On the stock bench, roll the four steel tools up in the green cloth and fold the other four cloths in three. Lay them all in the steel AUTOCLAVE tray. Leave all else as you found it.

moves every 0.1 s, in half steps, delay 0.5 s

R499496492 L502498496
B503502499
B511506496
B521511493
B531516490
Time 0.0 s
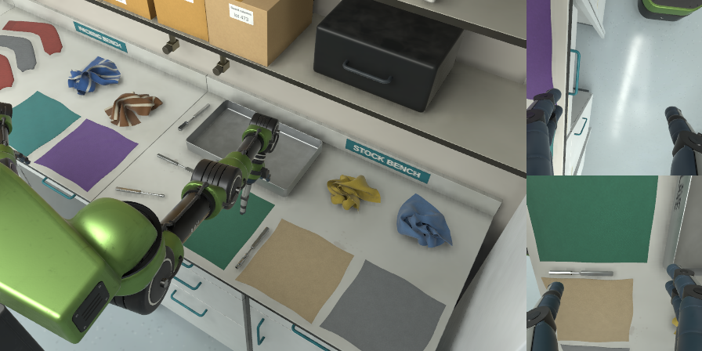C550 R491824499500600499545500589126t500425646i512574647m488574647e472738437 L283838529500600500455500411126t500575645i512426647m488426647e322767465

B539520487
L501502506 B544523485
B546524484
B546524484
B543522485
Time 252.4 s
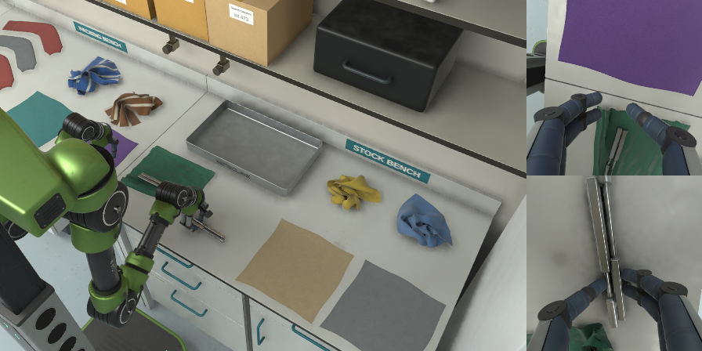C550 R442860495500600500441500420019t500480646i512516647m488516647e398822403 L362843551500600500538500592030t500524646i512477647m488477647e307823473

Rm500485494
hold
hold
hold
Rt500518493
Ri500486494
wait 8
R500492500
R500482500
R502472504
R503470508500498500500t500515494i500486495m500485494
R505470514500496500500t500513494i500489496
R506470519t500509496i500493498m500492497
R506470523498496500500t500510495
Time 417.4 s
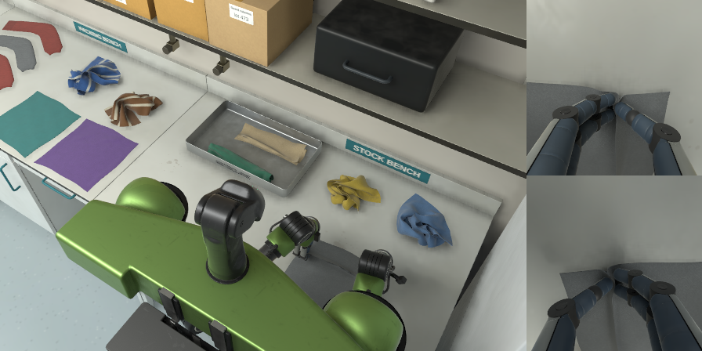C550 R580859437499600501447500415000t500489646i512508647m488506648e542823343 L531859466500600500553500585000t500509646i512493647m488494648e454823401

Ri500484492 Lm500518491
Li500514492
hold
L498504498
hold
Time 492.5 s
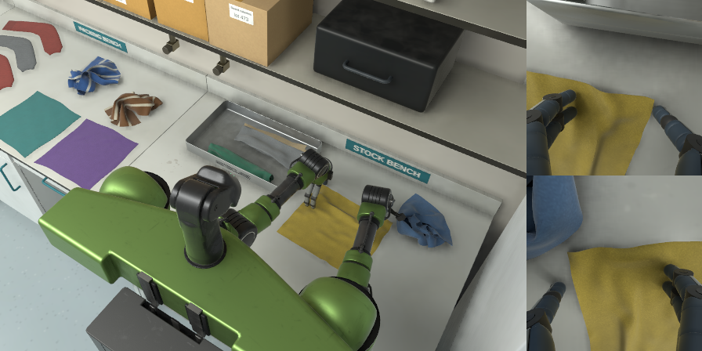C550 R589860492499600500444499417125t500428645i512570647m488570647e550803396 L545860526499600500550500586096t500558645i512444647m488445646e478801446

R505500506 Li500501500
Ri500500501m500499501
Li500500501
hold
Rm500498501
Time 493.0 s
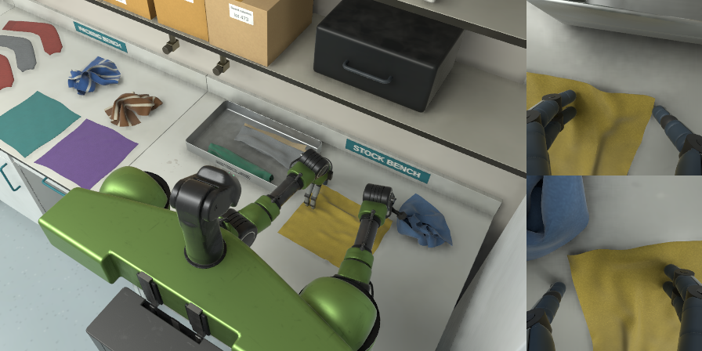C550 R591860493499600500444499417125t500428645i512570647m488570646e550802397 L545860526499600500550501586096t500558645i512445646m488444646e478801446

Ri500499500 Lm500500501
hold
Li500500501
R498496496 L498498496
R498484496 L498486496
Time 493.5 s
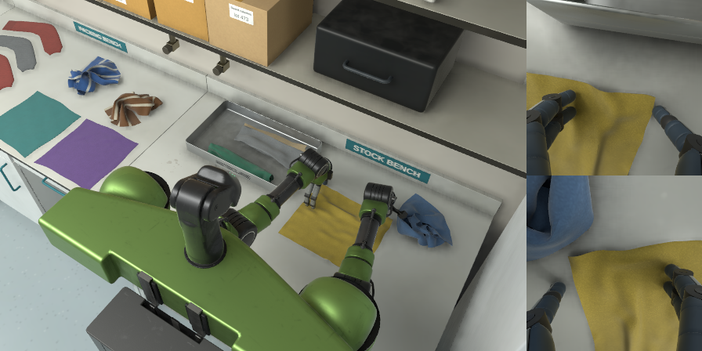C550 R591860494499600500444499417125t500428645i512571647m488571647e551801398 L545860526500600499550501586097t500558645i512444646m488444647e478801447

R497470494i500499500m500498501 L495472494
R497460494m500499500 L495462494
R495462492m500501499 L495462492i500500499m500500499
R495472494
hold
Ri500501500m500501500 L500494498
R500498500
hold
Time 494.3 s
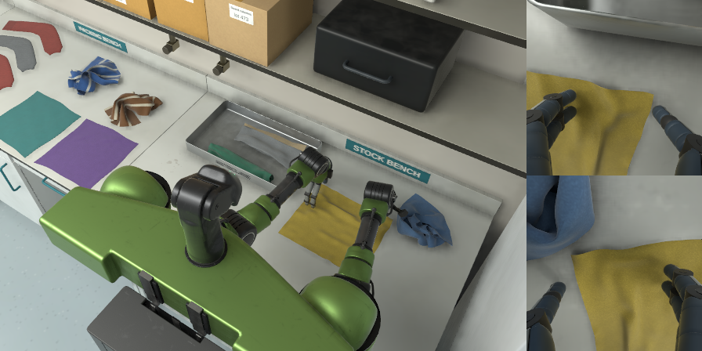C550 R591856494499600500444500417124t500428645i512570647m488569647e550802397 L544856525500600500550500586097t500558645i512444647m488444647e477802446

hold
R500496496t500508500i500493500m500492500 L498496498t500491500i500508500m500508500
R500492496t500513500i500488500m500488500 L498494496t500487500i500513500m500513500
R499490494t500512500i500489500m500489500 L498490496t500487500i500513500m500513500
R500490496t500512500i500490500m500489500 L498490496t500487500i500513500m500513500
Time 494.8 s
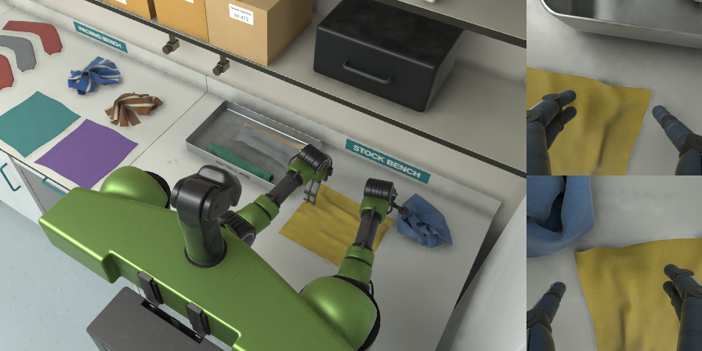C550 R591854493499600500444500417125t500428645i512571647m488571647e550802397 L544854525500600500550500586097t500558645i512444646m488444646e477802445

R499490494t500512500i500489500m500489500 L498488496t500487500i500512500m500512500
R501488494500500498500t500512500i500489500m500489500 L496488496t500488500i500512500m500512500
R501488494t500512500i500489500m500489500 L496488496500502500500t500488500i500512500m500512500
R501488494t500512500i500489500m500489500 L496488496t500496500i500503500m500503500
R499488494t500512500i500489500m500488500 L495488494t500494499i500504499m500504499
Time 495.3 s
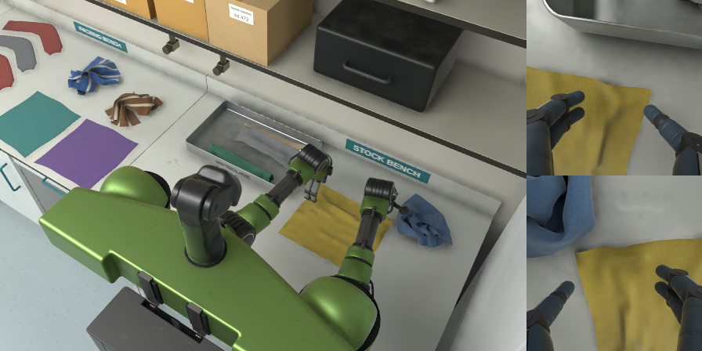C550 R591853493499600500444500417101t500441645i512559647m488559647e550802397 L544853525500600500550500586072t500545645i512456646m488456646e477802445

R499488492t500512500i500489500m500488500 L495486494t500497500i500503500m500503500
R499486492t500512500i500488500m500488500 L493486493t500496500i500504500m500504500
R501486490t500511500i500488500m500488500 L493486493t500497501i500504501m500504501
R501486488t500505500i500489500m500495500 L493486491500502500500t500497500i500502500m500502500
R501488488t500503500i500494500m500494500 L493488491t500488497i500509498m500509498
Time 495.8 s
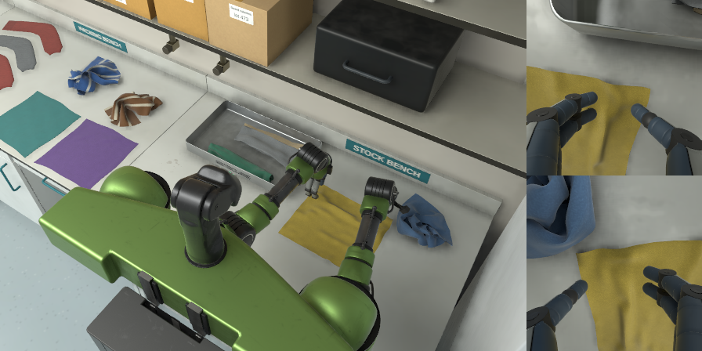C550 R591851492500600500444500417066t500459646i512543647m488542647e550803397 L544851525500600500551500586043t500530645i512470646m488470646e477802445

R499492486500502500500t500503499i500498499m500497499 L491490491t500496499i500503499m500503499
R499494486t500509497i500495498m500492498 L491494489t500502501i500500501m500500501
R498494484t500501500i500499500m500498500 L489494489502502500500i500497501
R498496484t500498501 L491496489m500498501
R498498484m500502501 L491498487t500502500
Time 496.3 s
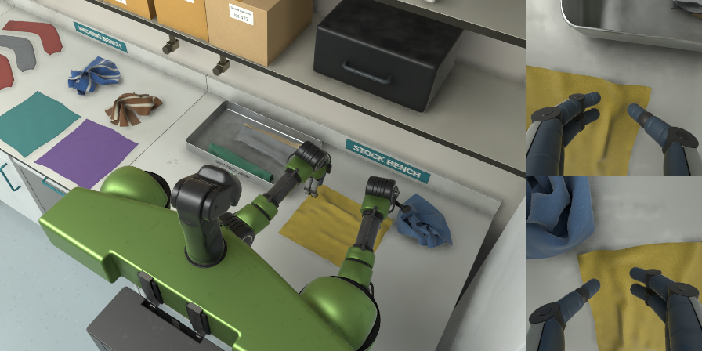C550 R591849491500600500444500417036t500474646i512526647m488528647e550803396 L543849523500600500551500586033t500525645i512475646m488475646e476803445

R499500486 L491500489500502500500
R497502486 L491502489
R497502488 L493502491
R497500488 L493502491
R497500490500502500500 L493502491
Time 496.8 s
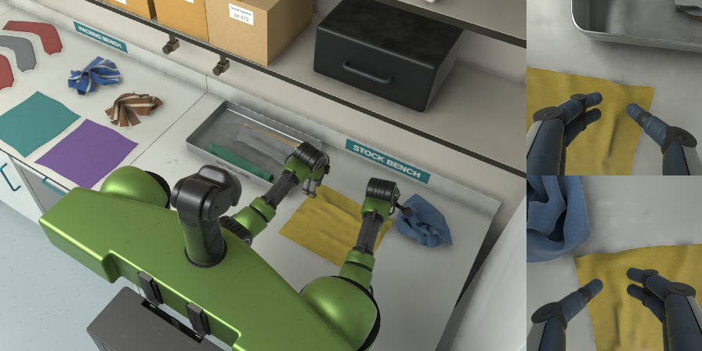C550 R591848489500600500443501418030t500476645i512524647m488523647e550805394 L541848522500600501552500585031t500524646i512476646m488476647e474805443

R497502490 L493502491
R497502490 L493502491500502500500
hold
hold
hold
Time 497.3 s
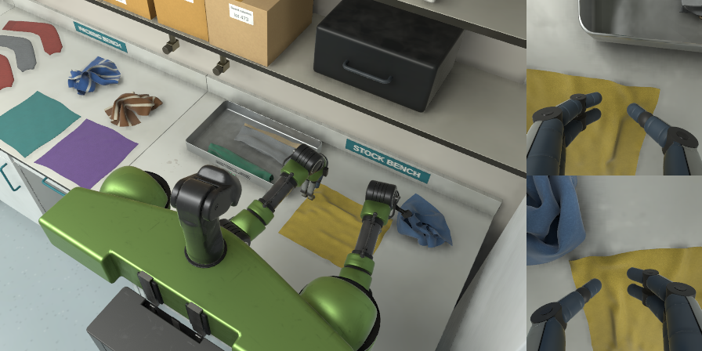C550 R591848486500600500443500418032t500475645i512524647m488524647e549806392 L540848520500600500553500585032t500525645i512476646m488476647e473806441

hold
R500506496 L502504498
R501514494 L502512500
R501526494 L502524500
R503534494 L502532500500498500500
R502538496 L502538500
R500540496 L500540498
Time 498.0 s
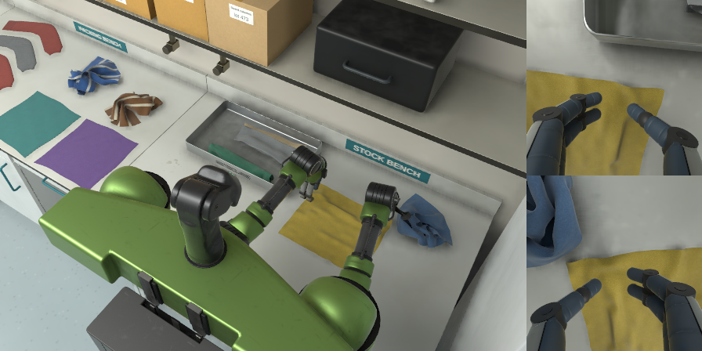C550 R591849485500600500442500418032t500475645i512524647m488524647e549807391 L539849519500600500554500584032t500525645i512476646m488476647e472807440

R500534498 L500536498500500500500
R498528498 L498528498
R498516498 L498516498
hold
L498502498
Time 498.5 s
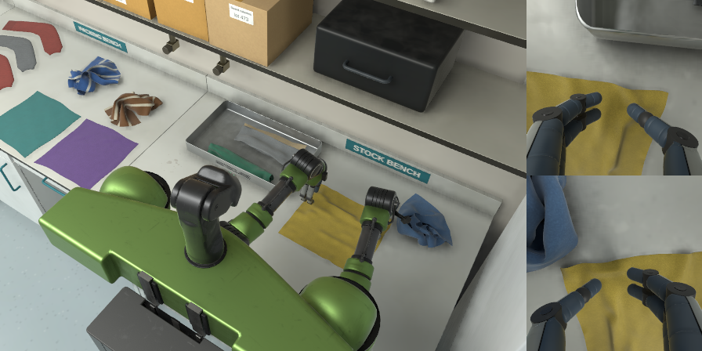C550 R591854485500600500442500418032t500475645i512524647m488524647e549808390 L540853519500600500553500585032t500525645i512476646m488476647e472807440

R500500498
hold
hold
hold
R498500498 L500500498
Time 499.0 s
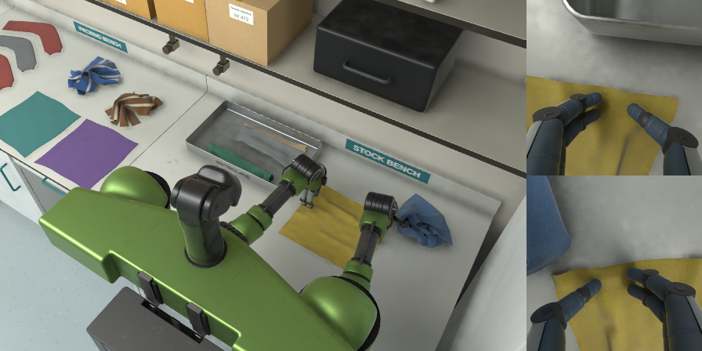C550 R591859485500600500442500418032t500475645i512524647m488524647e549808389 L540859519500600500553500585032t500525645i512476646m488476647e472808440

L500502498
R498502498 L500504498
L500506498
R500502498
R500502498 L498506498
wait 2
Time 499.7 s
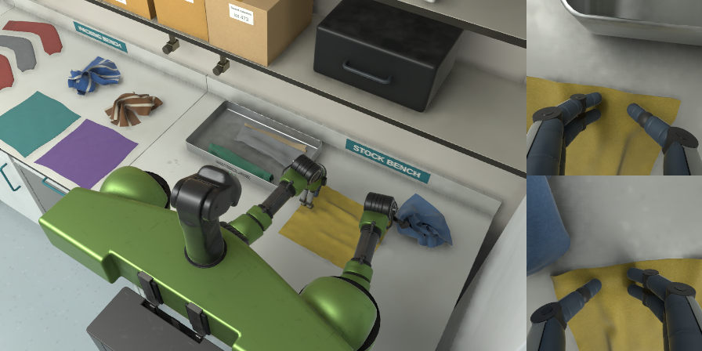C550 R591859485500600500442500418032t500475645i512524647m488524647e549808389 L540859519500600500553500585032t500525645i512476646m488476647e472808440

L500504498
Li500499501m500499500
Lt500500501
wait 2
Lt500501500
Rt500504500i500496500m500496500 Lt500496500i500504500m500504500
Rt500505500i500495500m500495500 Lt500495500i500505500
R500504498t500505500i500495500m500495500 Lt500495500i500505500m500505500
Rt500505500i500495500m500495500 Lt500495500i500505500m500505500
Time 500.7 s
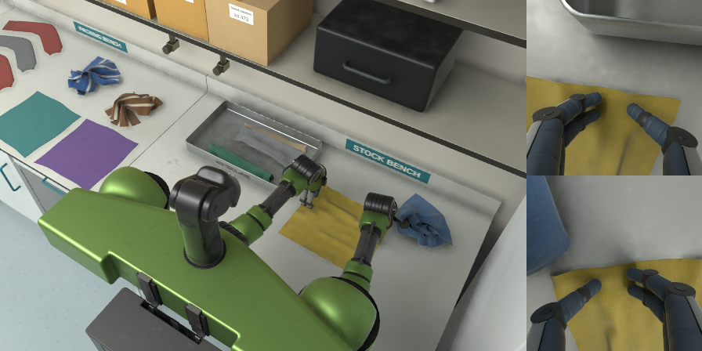C550 R591859484500600500442500418032t500475645i512524647m488524647e549808390 L540859519500600500553500585031t500524646i512476647m488476646e472807440

R500502498t500505500i500495500m500495500 Lt500495500i500505500m500505500
Rt500505500i500495500m500495500 Lt500495500m500505500
Rt500505500i500496500m500495500 Lt500495500i500505500m500505500
Rt500505500i500496500m500495500 L498502498t500495500i500504500m500505500
Rt500505500i500496500m500495500 Lt500496500i500504500m500505500
R498504498t500505500i500496500m500495500 L498504498t500496500i500504500m500505500
R498504498498500500500t500505500i500496500m500495500 Lt500496500i500504500m500505500
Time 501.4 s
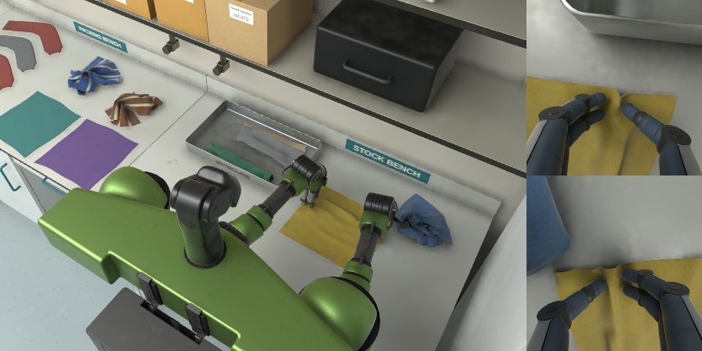C550 R591860484500600500442500418017t500483645i512517646m488516647e549808390 L540859519500600500553500585017t500517645i512483646m488483646e472807440

Rt500505500i500495500m500494500 Lt500496500i500504500m500505500
R498502498t500505500i500495500m500494500 Lt500495500i500505500m500505500
Rt500501500i500495500m500494500 L498504498t500495500i500505500m500505500
Ri500494499m500493499 Lt500499500i500505500m500506500
R500504496t500500499i500493499m500493499 Li500505500m500502499
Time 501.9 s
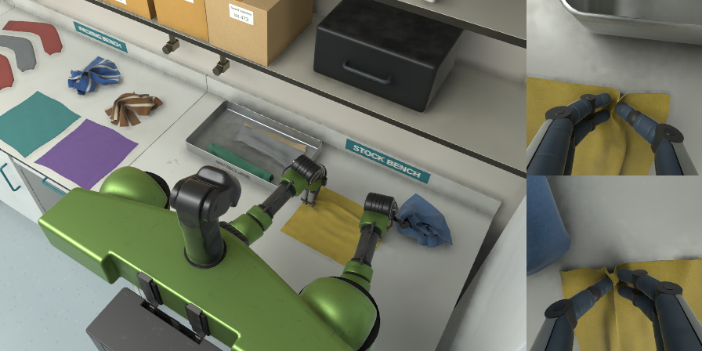C550 R591859485500600500442500418004t500489645i512511646m488510647e549808390 L540859519500600500553500585004t500510645i512488646m488490647e472807440

Ri500493499 Li500506500
Ri500493499m500497498 L498504498t500500499i500506499
Rt500508497i500495498m500494497 Lt500491496i500506497m500508497
R500502498t500516493i500490495m500488494 Lt500483492i500511494m500514494
R500502498t500523488i500485491m500482490 Lt500477488i500515491m500519491
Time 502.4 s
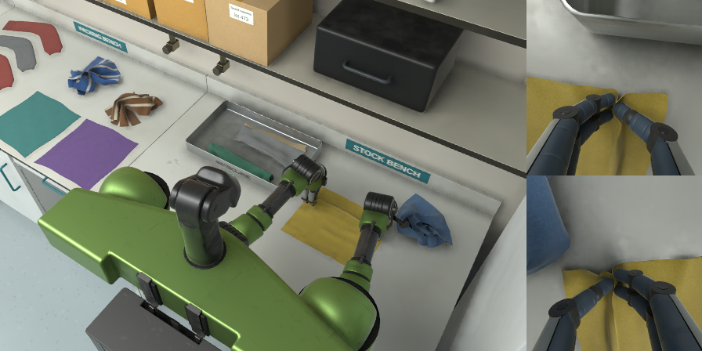C550 R591859485500600500442500418000t500490647i512508647m488506648e549808390 L540859519500600500553500585000t500508646i512493647m488493648e472807440

Rt500524487i500484491m500481490 L498504498
hold
hold
hold
R500502498
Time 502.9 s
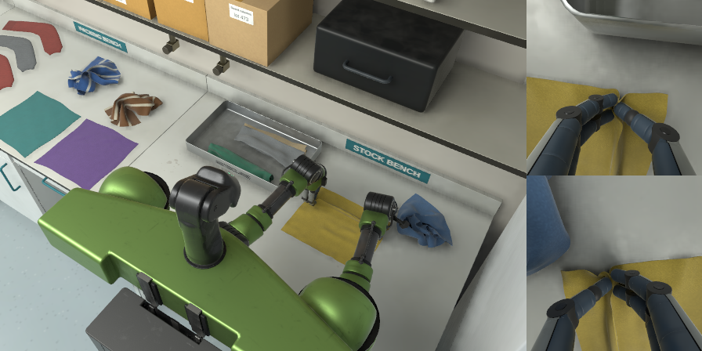C550 R591859485500600500442500418000t500489646i512504647m488504648e549808390 L540859519500600500553500585000t500508645i512496647m488494647e472807440

hold
hold
hold
L498506498
hold
L498504498
R500504498
hold
R500502498
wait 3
R500490496 L498492496500498500500
R500476496 L498480496500496500500
R500458498 L498460496500494500500
R498442498502502500500 L495442494500494500500
R495430494504502498500 L493430491502494498500
R493424489508500495500 L490426485506496495500
R490424483510500495500 L488424481508498495500
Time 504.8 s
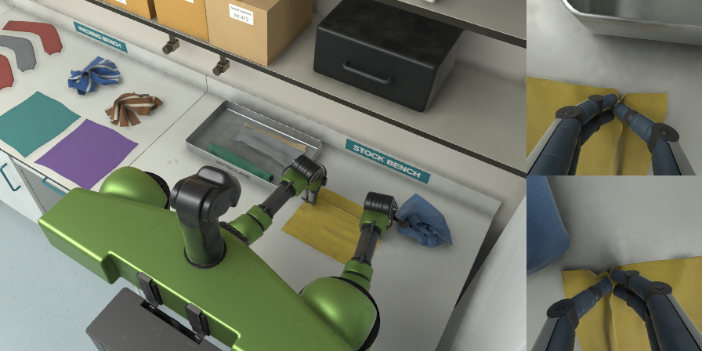C550 R591859484500600499442500418000t500490646i512504646m488504647e549808390 L540859519500600500553500585000t500507645i512496646m488494647e472808440

R488424479510500495500 L486424477510498495500
R485426475508500495500 L483424474510500495500
R485426475507500493500 L483426474510500495500
R485426473509498493500 L481428472510500495500
R483428472509498493500 L481428472509500493500
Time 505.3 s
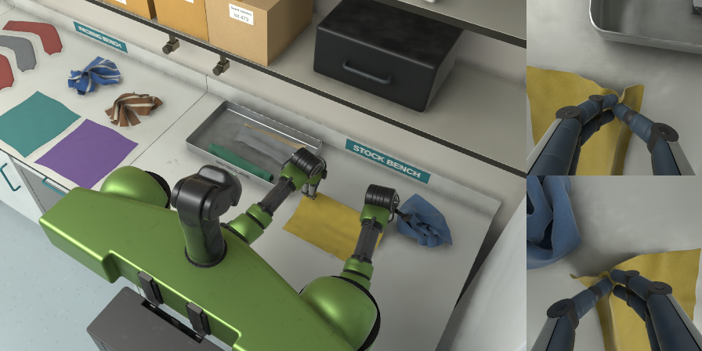C550 R591847484501600502442503419000t500490646i512504646m488504647e548808389 L539848518501600502550498587000t500507645i512496646m488494647e472808439

R481428470511500493500 L479428470511498493500
R481428468511500493500 L479428468511498493500
R478430466513500493500 L478428466511500493500
R478428466513500493500 L478430464511500493500
R478432464513500491500 L476432464513500493500
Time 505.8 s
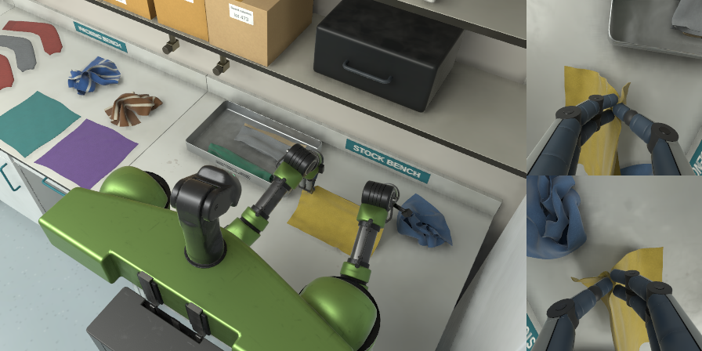C550 R588833480506599509442510419000t500490646i512504646m488504647e546811386 L536833513505599509549490587000t500507645i512496646m488494647e469811435

R478432464513500491500 L476432462513500491500
R478432462513500491500 L476432462513500491500
R476434460513500491500 L476434460513500491500
R476438462513500491500 L476438462515500492500
R476444462513500493500 L476444462513500493500
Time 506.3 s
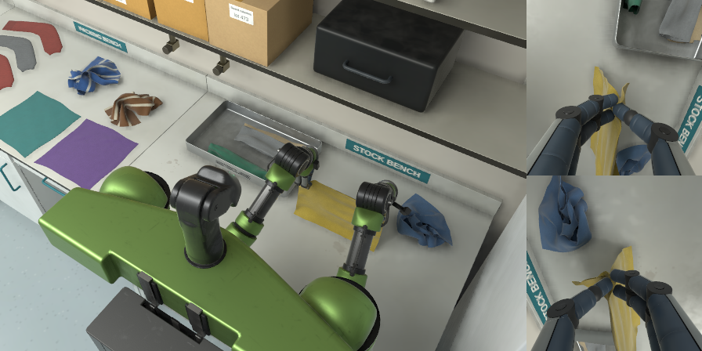C550 R584819474511598517443520420000t500490646i512504646m488504647e544813382 L532819507511598517548480586000t500507645i512496646m488494647e466814431

R480452466511500493500 L478452466513500493500
R483462472510500495500 L481460472509500493500
R490476481508500495500
R493488489504500498500 L493486491
hold
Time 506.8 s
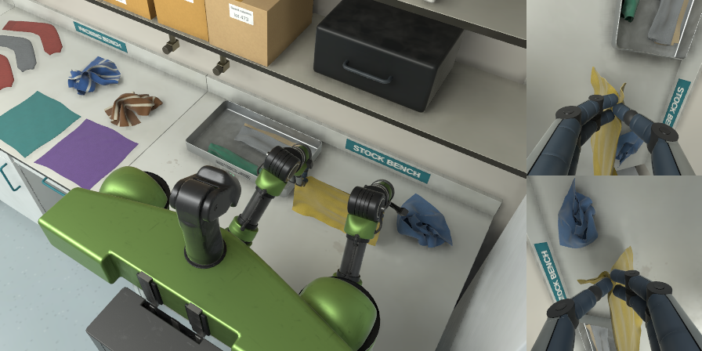C550 R580805466517595527445532423000t500490646i512504646m488504647e541816377 L527805500517595527546468583000t500507645i512496646m488494647e463816426

hold
R500498498 L498498498
hold
hold
hold
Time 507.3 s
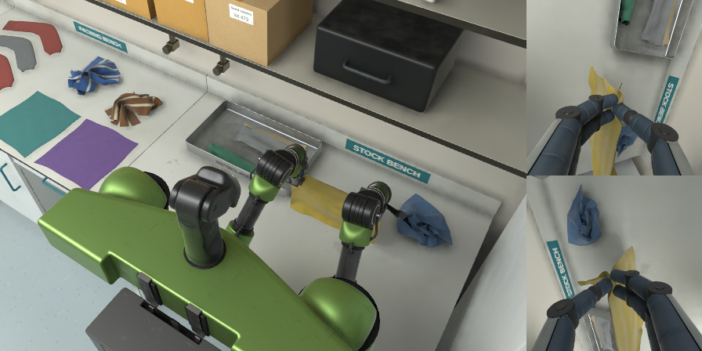C550 R578800463520593532446537424000t500490646i512504646m488504647e540817375 L525800496520593531545463581000t500507645i512496646m488494647e462817424

hold
hold
hold
hold
hold
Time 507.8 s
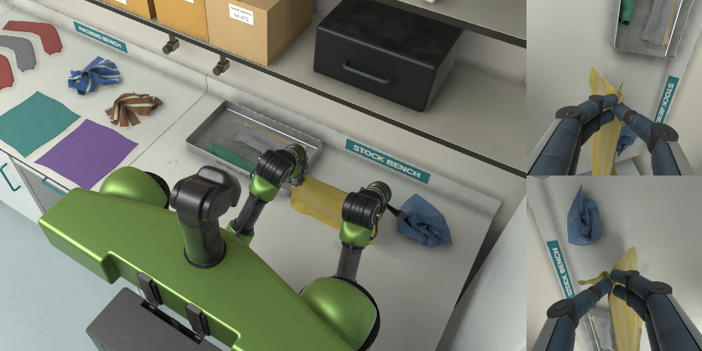C550 R578800463520593532446537424000t500490646i512504646m488504647e539817375 L525800496520593531545463581000t500507645i512496646m488494647e462817424

hold
hold
hold
hold
hold
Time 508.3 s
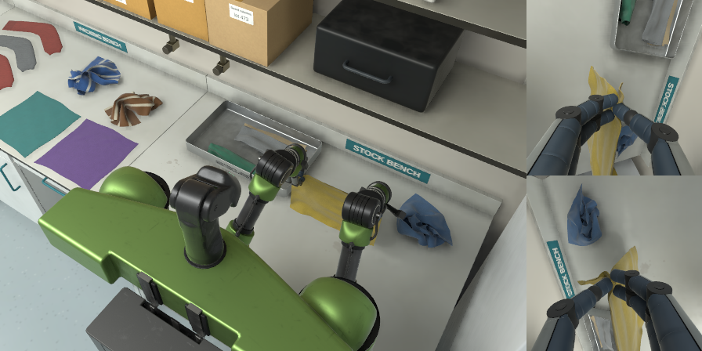C550 R578800463520593532446537424000t500490646i512504646m488504647e540817375 L525800496520593531545463581000t500507645i512496646m488494647e462817424

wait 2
B500503500
B500511500
B500521500
B500531500
B500540500
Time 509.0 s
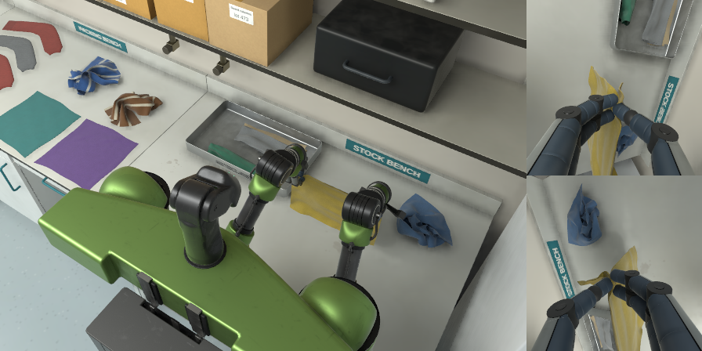C550 R578800463520593532446537424000t500490646i512504646m488504647e540817375 L525800496520593531545463581000t500507645i512496646m488494647e462817424

B500548499
B500555499
B500560499
B500564500
B500567500
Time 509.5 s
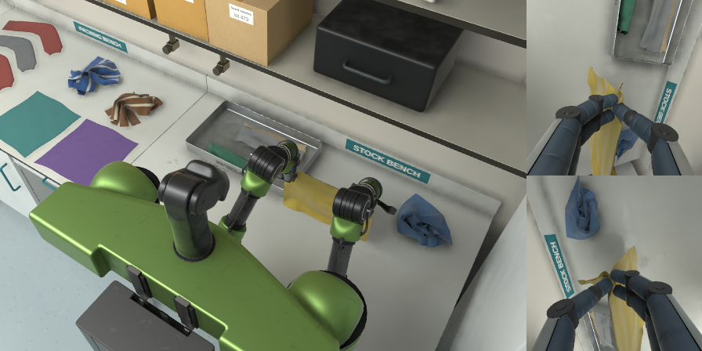C550 R568800469520593532446537424000t500490646i512504646m488504647e529817381 L515800503520593531545463581000t500507645i512496646m488494647e451817431

B500569500
B500568499
B500566499
B500563500
B500559500
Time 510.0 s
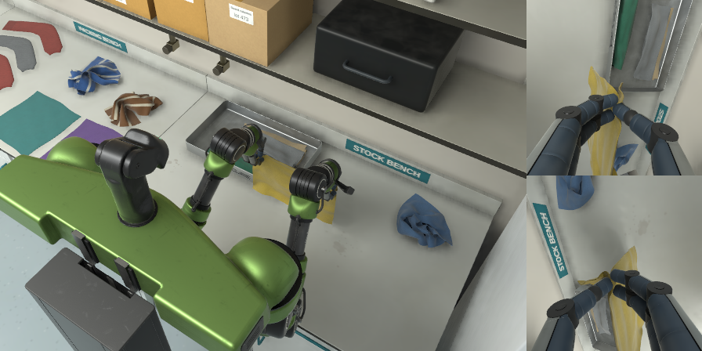C550 R541800487520593532446537424000t500490646i512504646m488504647e503817398 L489800520520593531546463581000t500507645i512496646m488494647e425817448

B500553499
B500545499
B500537500
B500528500
B500518500
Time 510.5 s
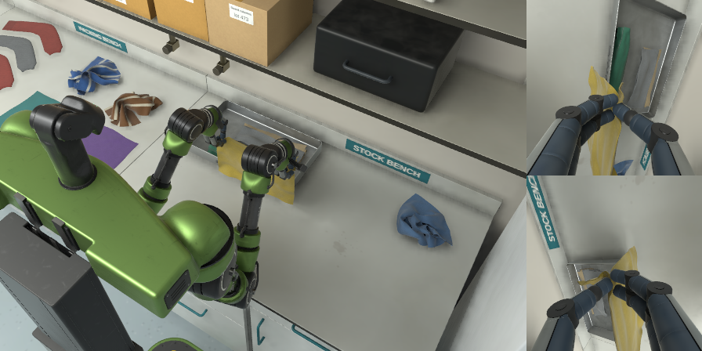C550 R512800505520593532446537425000t500490646i512504646m488504647e474817417 L460800539520593531546463581000t500507645i512496646m488494647e397817467

hold
hold
hold
hold
hold
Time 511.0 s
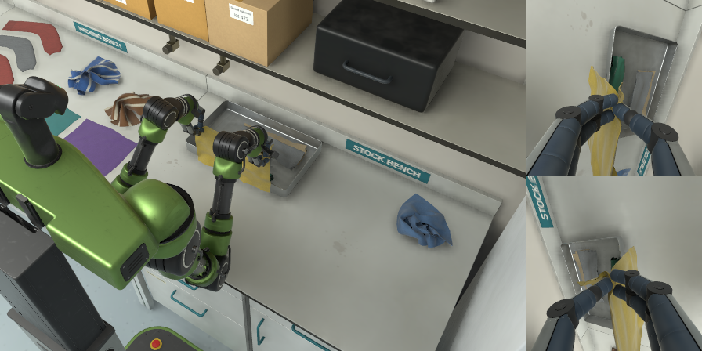C550 R498800515520593531446537425000t500490646i512504646m488504647e460817426 L445800548520593530546463581000t500507645i512496646m488494647e383817476

hold
hold
hold
hold
hold
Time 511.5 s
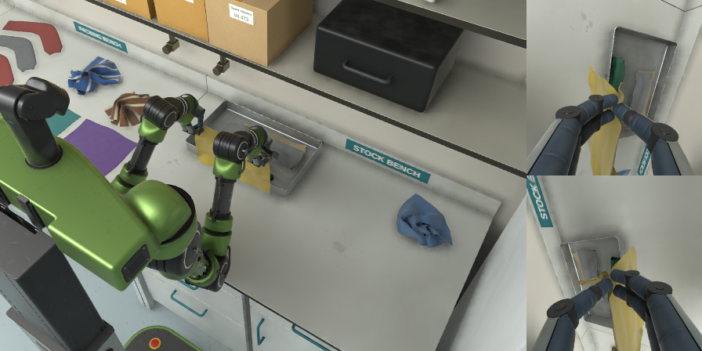C550 R498800514520593532446537425000t500490646i512504646m488504647e459817427 L446800548520593531546463581000t500507645i512496646m488494647e382817477

hold
hold
hold
hold
hold
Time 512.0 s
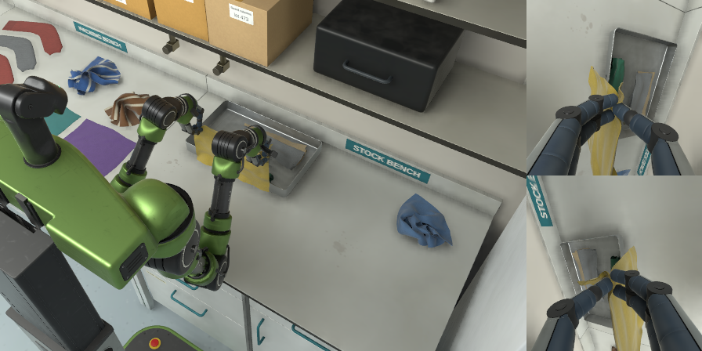C550 R498800515520593532446537425000t500490646i512504646m488504647e459817427 L445800548520593531546463581000t500507645i512496646m488494647e381817477

R501496506502500498500 L503494506504500498500
R504492516506500495500 L505490514506500495500
R509486529509500493500 L509486527509500493500
R514484539513500493500 L512484537513498493500
R519486548515500490500 L519486548517498490500
R526488554517500490500 L526488554519498490500
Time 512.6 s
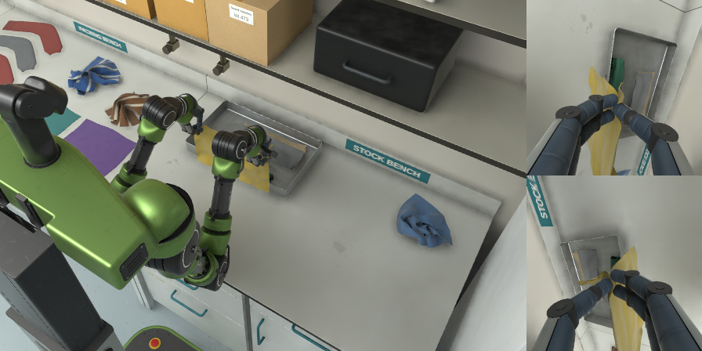C550 R498800515520593532446537425000t500490646i512504646m488504647e459817427 L445800548520593531546463581000t500507645i512496646m488494647e381817477

R530492557517500490500 L530492557517500490500
R534496559515500490500 L534496557515500490500
R536500559513500491500 L536500559513500491500
R538502558513500491500 L536502559513500491500
R538504558513500493500 L536504559513500493500
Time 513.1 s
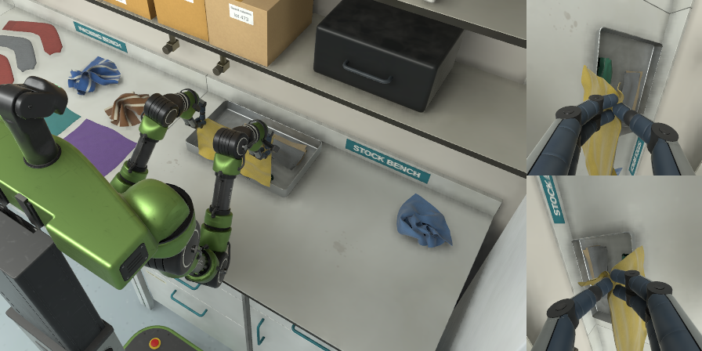C550 R500798522524589538448545427000t500490646i512504646m488504647e459816429 L448798555524589538543455578000t500506645i512496646m488494647e382817478

R538506558513500493500 L536506559513500493500
R538508558513500493500 L538508558513500493500
R538510558511500493500 L536510559511500493500
R536516557509500493500 L536516557509500493500
R534522555508500495500 L532522555508500495500
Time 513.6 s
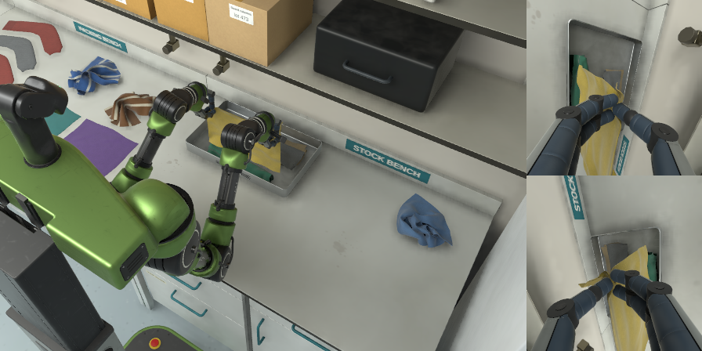C550 R507797534529584546451554432000t500490646i512504646m488504647e461814432 L455798568529584546540446574000t500506645i512496646m488494647e384815481

R531526547508500495500 L529528547506500495500
R526528540 L524528540
R521526530 L519526530504500498500
R514522523504500498500 L514522521504500498500
L507514511
